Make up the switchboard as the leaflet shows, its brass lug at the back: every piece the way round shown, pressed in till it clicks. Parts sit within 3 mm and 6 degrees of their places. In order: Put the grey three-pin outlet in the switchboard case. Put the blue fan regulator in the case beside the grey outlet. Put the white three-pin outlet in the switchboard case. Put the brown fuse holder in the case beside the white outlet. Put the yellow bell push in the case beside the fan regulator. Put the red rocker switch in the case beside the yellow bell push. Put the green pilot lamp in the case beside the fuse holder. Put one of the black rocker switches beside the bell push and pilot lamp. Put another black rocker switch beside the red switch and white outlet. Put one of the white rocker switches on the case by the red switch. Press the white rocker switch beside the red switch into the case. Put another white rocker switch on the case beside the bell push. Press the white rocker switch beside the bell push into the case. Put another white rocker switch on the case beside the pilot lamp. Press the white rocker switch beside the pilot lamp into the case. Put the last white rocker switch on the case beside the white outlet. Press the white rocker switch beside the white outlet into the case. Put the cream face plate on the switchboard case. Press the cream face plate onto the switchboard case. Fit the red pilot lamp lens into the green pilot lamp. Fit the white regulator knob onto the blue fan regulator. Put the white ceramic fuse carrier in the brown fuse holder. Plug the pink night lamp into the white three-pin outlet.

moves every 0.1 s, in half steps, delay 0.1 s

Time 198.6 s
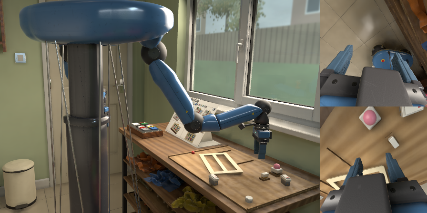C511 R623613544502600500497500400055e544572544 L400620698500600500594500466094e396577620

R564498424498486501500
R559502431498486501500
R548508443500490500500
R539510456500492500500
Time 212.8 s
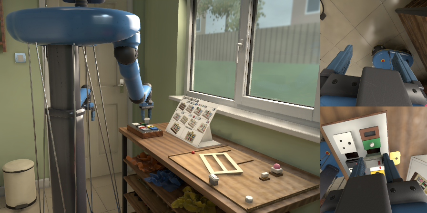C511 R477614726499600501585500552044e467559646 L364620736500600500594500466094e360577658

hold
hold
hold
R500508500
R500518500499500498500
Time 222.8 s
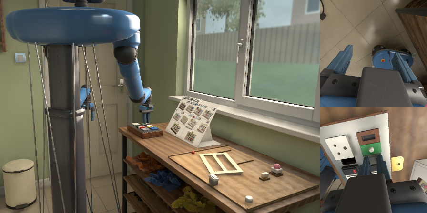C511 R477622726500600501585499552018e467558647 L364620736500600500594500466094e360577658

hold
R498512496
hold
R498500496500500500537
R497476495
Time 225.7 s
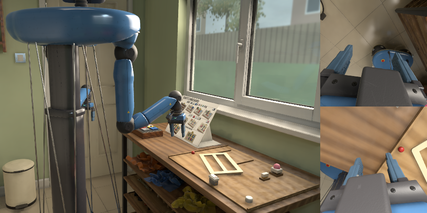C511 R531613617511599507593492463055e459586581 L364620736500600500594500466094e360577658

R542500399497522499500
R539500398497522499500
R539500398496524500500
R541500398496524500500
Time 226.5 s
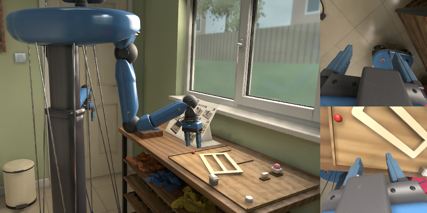C511 R548613573512599499574490433055e468586581 L364620736500600500594500466094e360577658

R533500395497524503500
R531500395499522503500
R530500398499522503500
R530500398500524504500
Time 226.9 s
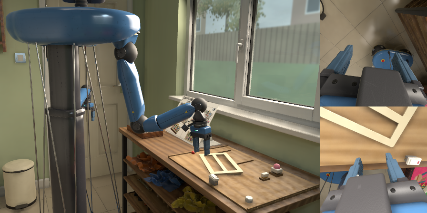C511 R556613551510599498561492421055e479584575 L364620736500600500594500466094e360577658

R527500402501522506500
R523502406501520506500
R518506419503518507500
R512510440505514511500
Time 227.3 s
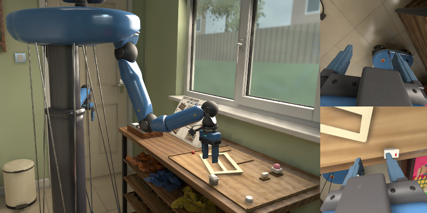C511 R561613529505600497548495412055e491579565 L364620736500600500594500466094e360577658

R507508462504510509500
R503502483
R501500497
hold
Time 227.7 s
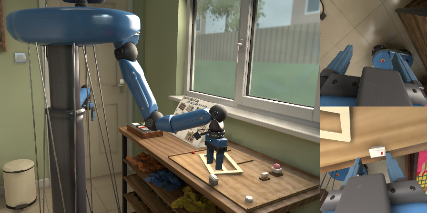C511 R563615520499600501541501409055e497575559 L365620736500600500594500466094e360577658

hold
hold
hold
R502500499
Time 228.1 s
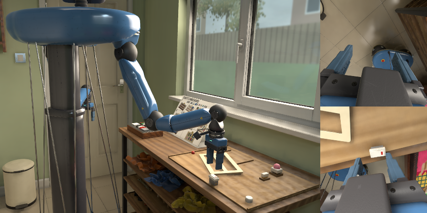C511 R563615520500600500541500409055e497575559 L364620736500600500594500466094e360577658

hold
R500500500
hold
hold
R498518490
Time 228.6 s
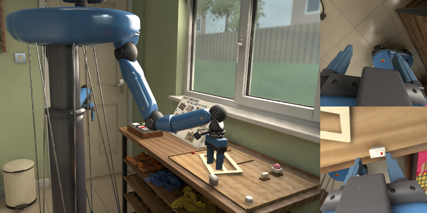C511 R563615520500600500541500409055e497575559 L364620736500600500594500466094e360577658

R496536482499502498500
R498540486
R499538494
R499534498
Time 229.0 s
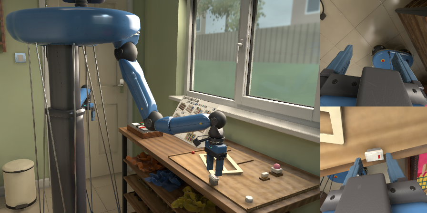C511 R563623517500600500540500408055e496576559 L364620736500600500594500466094e360577658

R500528500
R500516500
hold
hold
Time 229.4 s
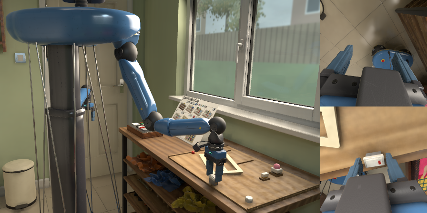C511 R563628517501600500540500408055e495576559 L364620736500600500594500466094e360577658

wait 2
R500500500500500500460
R500500500500500500460
R500500500500500500460
hold
R500500500500500500490
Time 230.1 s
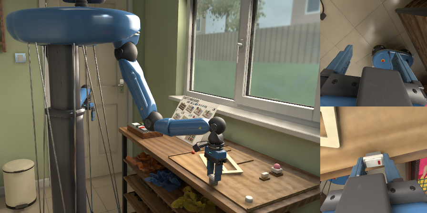C511 R563628517501600500540500408044e495576559 L364620736500600500594500466094e360577658

R500500500500500500490
R500496500500500500490
R500474500497500497500
R502452504494500492500
R501436517493496490500
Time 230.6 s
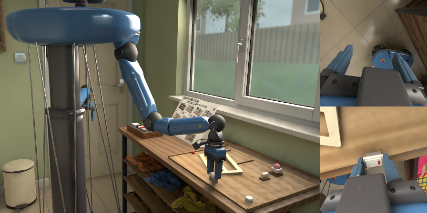C511 R563624517502600498540497408044e495576560 L365620736500600500594500466094e360577658

R499430536495492489500
R494442560496488491500
R493458580497482495500
R489476595498478496500
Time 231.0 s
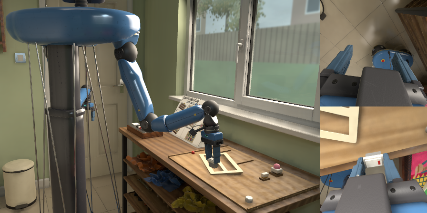C511 R562610527510599494546490412044e491579564 L364620736500600500594500466094e360577658

R485490602498478496500
R480498606500478496500
R479500607500476496500
R474500607500476496500
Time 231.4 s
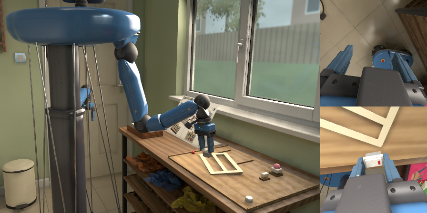C511 R559608550515599495560487421044e482583574 L364620736500600500594500466094e360577658

R471500606501476497500
R469502605502476499500
R468502603504476498500
R464500604504476498500
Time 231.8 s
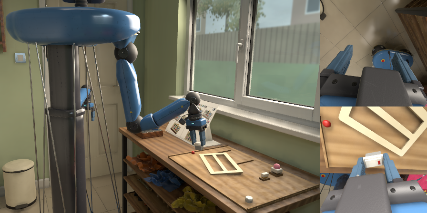C511 R552608573518598498573485433044e472585580 L364620736500600500594500466094e360577658

R462500603502476499500
R458502601503476501500
R456502601504476500500
R454500600504476500500
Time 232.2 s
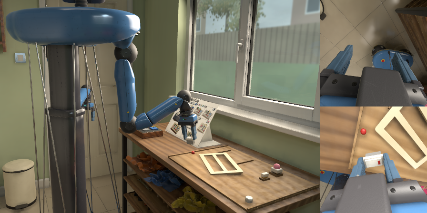C511 R544608596518598502584485448044e463586582 L364620736500600500594500466094e360577658

R453500599505476502500
R451500599505476502500
R448502599505476502500
R448502597503476503500
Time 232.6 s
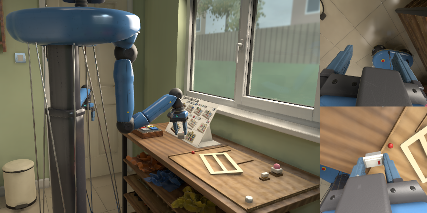C511 R533608618517598508592487463044e459586581 L364620736500600500594500466094e360577658

R446500598503476503500
R443500597503476503500
R442500595503476503500
R441500593503478503500
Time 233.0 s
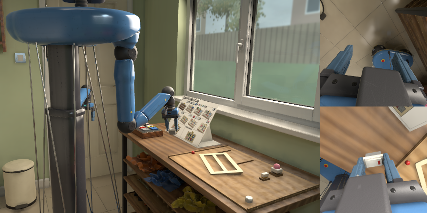C511 R521608639514598512597488480044e460586582 L364620736500600500594500466094e360577658

R440500594503478505500
R440502594502476504500
R439500592502476504500
R436500591502476504500
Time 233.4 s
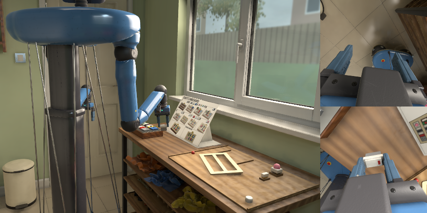C511 R507608659510598515599490498044e464586588 L364620736500600500594500466094e360577658

R436500591499476503500
R436500591497476503500
R435500589497476503500
R435500589497476503500
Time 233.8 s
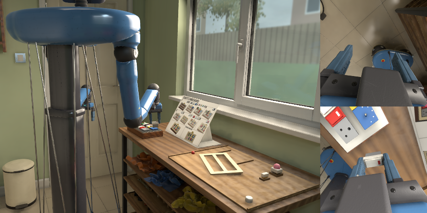C511 R493608679505599515598492516044e466584600 L364620736500600500594500466094e360577658

R435498589496476502500
R434498587495476503500
R436500586495476503500
R437500584494478501500
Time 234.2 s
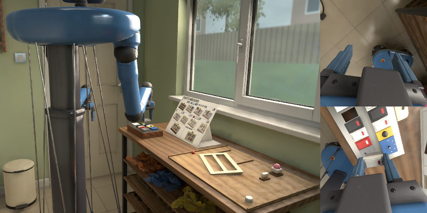C511 R479608698501599511594495534044e466579615 L364620736500600500594500466094e360577658

R439502579492480502500
R445506572492480502500
R453510561491482500500
R472520539491490500500
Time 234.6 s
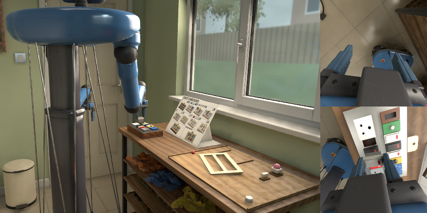C511 R466610714500600504588498548044e463571632 L364620736500600500594500466094e360577658

R488528517494496501500
R497520503
R500504500
hold
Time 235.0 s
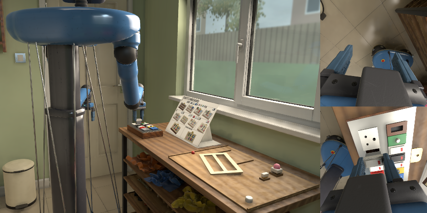C511 R463614718500600500586500551044e461566639 L364620736500600500594500466094e360577658

hold
R499506498
R498512496500498500500
R497514497
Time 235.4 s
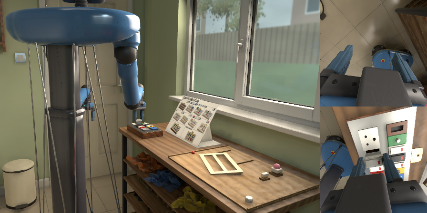C511 R463615718500600500586500551044e461566638 L364620736500600500594500466094e360577658

R497514499
R499514498
R499514498
R500516500
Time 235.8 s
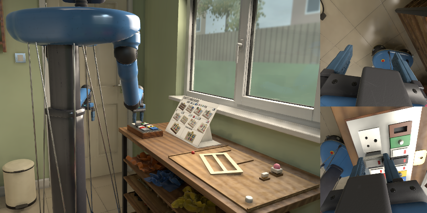C511 R463618718500600500586500552044e461567638 L364620736500600500594500466094e360577658

R500516500
R502514499
R501514497
R499512498
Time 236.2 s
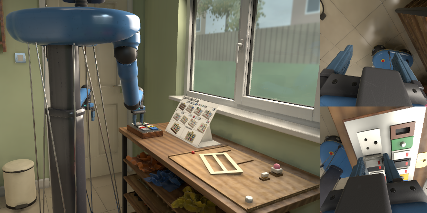C511 R463621718500600501586500552044e461567637 L364620736500600500594500466094e360577658

hold
hold
hold
R502502499498500501514
R502502499498500501507
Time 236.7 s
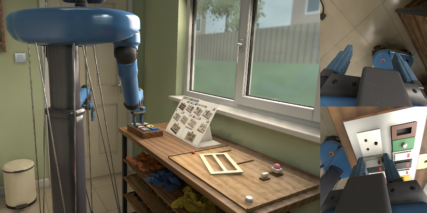C511 R463622718500600501586500552044e461567637 L364620736500600500594500466094e360577658

hold
hold
R500490500
R497476499
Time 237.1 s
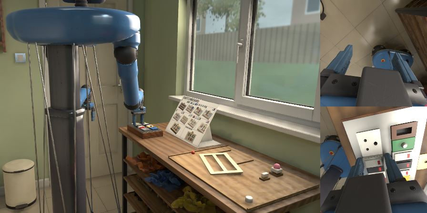C511 R463623718499600500586501552051e461567638 L364620736500600500594500466094e360577658

R497474499
hold
hold
hold
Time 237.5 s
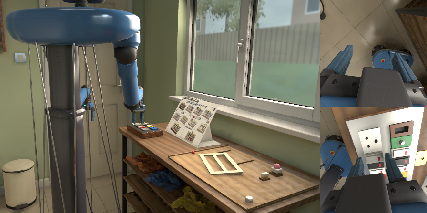C511 R463619717499600500586501552051e461567638 L364620736500600500594500466094e360577658

R501498502500500500467
hold
hold
hold
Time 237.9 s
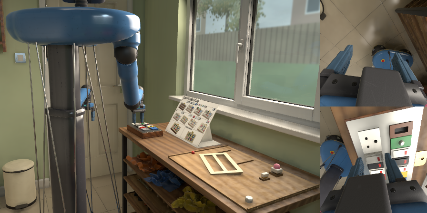C511 R463619718499600500586501552051e461567638 L364620736500600500594500466094e360577658

hold
hold
hold
hold
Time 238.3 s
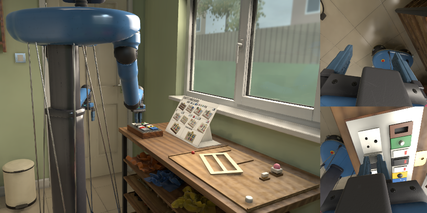C511 R463619718499600500586501552018e461567638 L364620736500600500594500466094e360577658

R499506498
R499516498
R500522500
R500524500
R502524499
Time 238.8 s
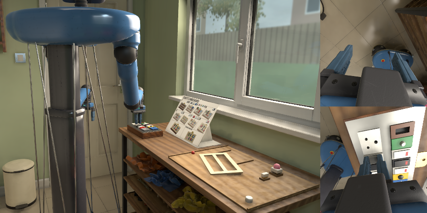C511 R463621718499600500586500552018e461567638 L364620736500600500594500466094e360577658

R502518499
hold
hold
R502490499502500499514
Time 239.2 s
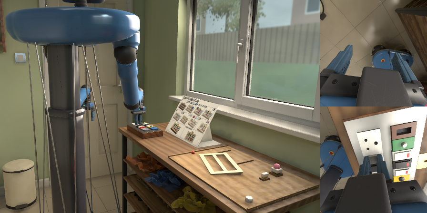C511 R463622718499600500586500552018e461567638 L364620736500600500594500466094e360577658

R506466493504500498500
R521454473504502500500
R539460447504504500500
R553476427504506500500
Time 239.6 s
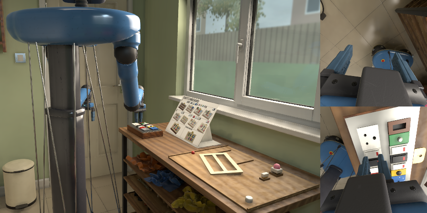C511 R465616715500600502586499551029e462569634 L364621736500600500594500466094e360577658

R560488420504508500500
R563496416504508498500
R565500415504506498500
R566500415504508498500
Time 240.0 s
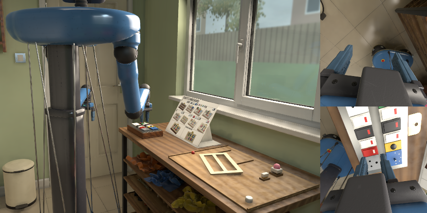C511 R477613698500600506588497547032e465578619 L364620736500600500594500466094e360577658

R566500415503508497500
R565500415503506497500
R564500414503506497500
R566500413502508495500
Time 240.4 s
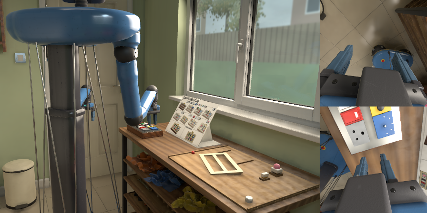C511 R491613680502599510591494542032e467583603 L364620736500600500594500466094e360577658

R566500413500508496500
R566500413498508496500
R566502413498508496500
R566502413497508495500
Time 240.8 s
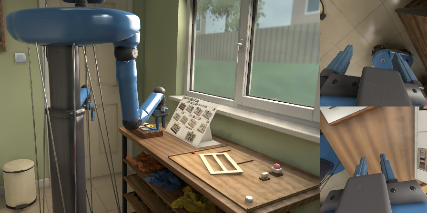C511 R506612661505599511593491536032e465586591 L364620736500600500594500466094e360577658

R566500413497508495500
R566500413497508497500
R566500413497508497500
R567500412496508495500
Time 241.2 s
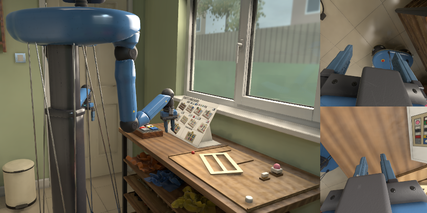C511 R520613642508599510594489531032e463586585 L364620736500600500594500466094e360577658

R566500413494508496500
R565500411495508498500
R565500411495506498500
R566500413495506498500
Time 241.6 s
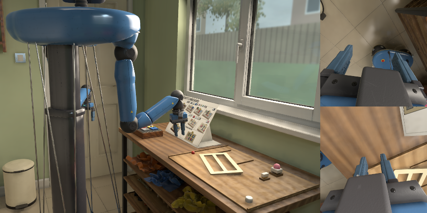C511 R534613622510599507596488526032e464586584 L364620736500600500594500466094e360577658

R567500412495508498500
R567500412495508498500
R566500413496508500500
R565500411496508502500
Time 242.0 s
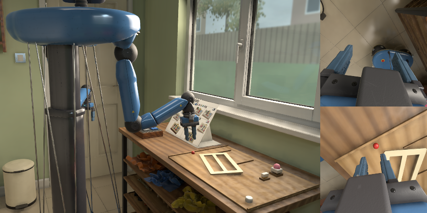C511 R549613603511599503597488521032e470586584 L364620736500600500594500466094e360577658

R565500411496508502500
R565500411496508502500
R563498412495508504500
R562498414495506504500
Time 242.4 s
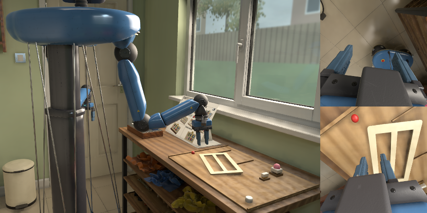C511 R563613584510600501598490515032e482583582 L364620736500600500594500466094e360577658

R563500416497506503500
R560504420500508504500
R554506425500506504500
R541512441499504507500
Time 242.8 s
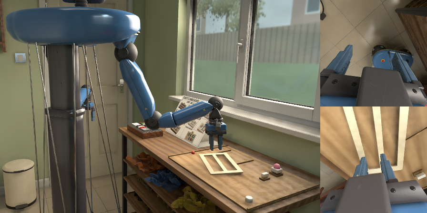C511 R576613565506600499599494510032e497578576 L364620736500600500594500466094e360577658

R529518458501504511500
R516512477
hold
hold
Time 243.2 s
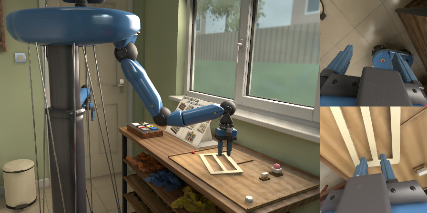C511 R583616556499600500600501508032e506573572 L365620736500600500594500466094e360577658

hold
R499516494502500495500
R499534489502500490500
R497542493500500491500
